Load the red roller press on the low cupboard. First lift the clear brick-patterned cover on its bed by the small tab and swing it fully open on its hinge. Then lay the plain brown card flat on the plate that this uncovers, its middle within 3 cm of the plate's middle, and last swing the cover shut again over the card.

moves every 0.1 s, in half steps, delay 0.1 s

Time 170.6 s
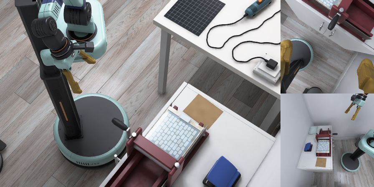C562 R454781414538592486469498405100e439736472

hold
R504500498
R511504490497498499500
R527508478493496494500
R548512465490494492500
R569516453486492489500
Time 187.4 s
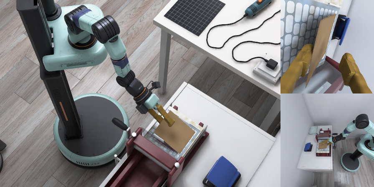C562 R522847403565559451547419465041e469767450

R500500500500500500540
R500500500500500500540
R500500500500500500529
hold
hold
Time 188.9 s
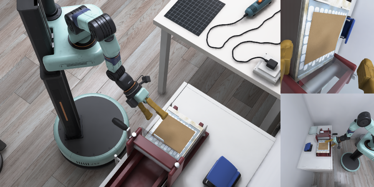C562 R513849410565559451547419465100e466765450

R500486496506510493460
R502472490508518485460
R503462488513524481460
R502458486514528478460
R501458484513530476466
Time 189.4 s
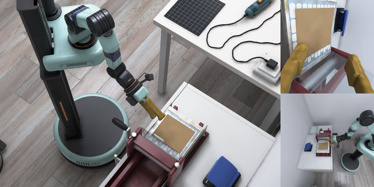C562 R514841407563555446529418451060e465761454

R501460482513528476500
R500460480514528478500
R499460478514528478500
R499462478513528476500
R496462478513528476500
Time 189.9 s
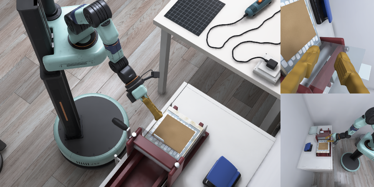C562 R514830402559550436496423437026e463756458

R495460476514528478500
R495460474514528478500
R494458472514530478500
R493458470514530478500
R493460466513528476500
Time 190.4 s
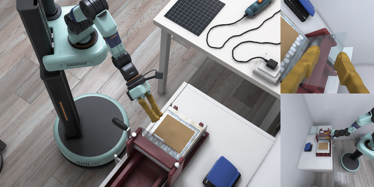C562 R512819395550547428463436432026e460753463

R491464462513528476500
R493472457512528479500
R498486453512528479500
R503510446511524482500
R508532446508518485500
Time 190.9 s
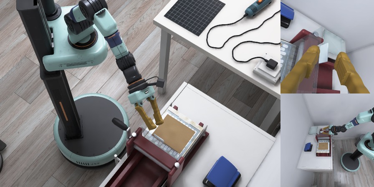C562 R511815383541547422436454438026e462755460

R511542462503510492500
R512542483
R507526497500500500500
R503508501
hold
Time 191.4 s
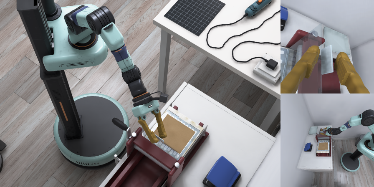C562 R513822378540547421432458440026e466761454

hold
R516498519498498505500
R533498542498496510500
R549506563500492513500
R559514576500488515500
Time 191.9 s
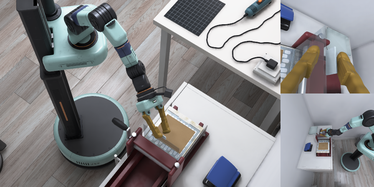C562 R519823385539549422436453439026e469760458

R563526579499488516500
R562540577499488518500
R560554572501488517500
R553566566500488515500
R543576555500488515500
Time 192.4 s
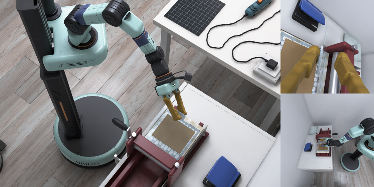C562 R535834405539555426451444433026e480766465

R535580543501490513500
R525574530
R516568521
R510554513
R507542510
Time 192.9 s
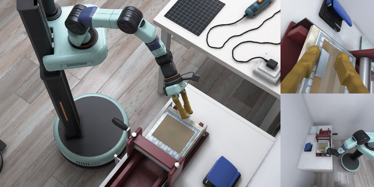C562 R542853413538557427457441431026e489779467

R503530507
R503524505
R504518505
R503514503
hold
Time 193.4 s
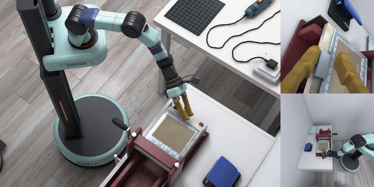C562 R543859415539557428457442431026e491784467

hold
R500500500
hold
R500498504501500502540
R499486518500500500540
R498472534500500500540
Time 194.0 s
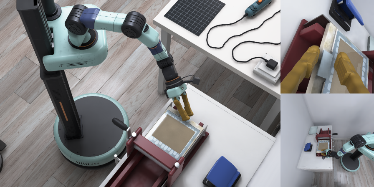C562 R543859416539557428457442431026e491783468

R494460545500500500540
R487450548500500500540
R477444546500500500540
R472442539500500500540
R473450528
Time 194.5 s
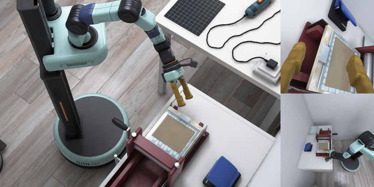C562 R538845428539557428457442431066e487769476

R477460517
R486478509
hold
hold
hold
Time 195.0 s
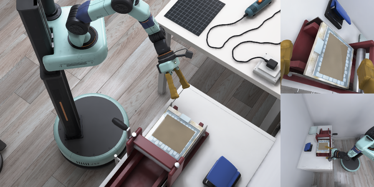C562 R535840431539557428457442431100e483764478

hold
hold
hold
hold
hold
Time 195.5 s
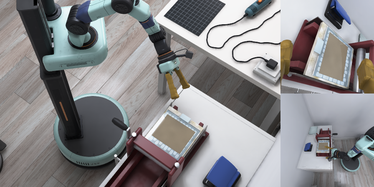C562 R535840431539557428457442431100e483764478

hold
hold
hold
hold
hold
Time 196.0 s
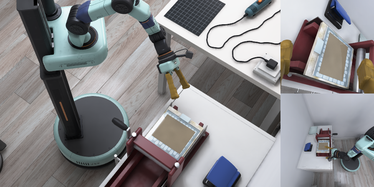C562 R535840431539557428457442431100e483764478

done
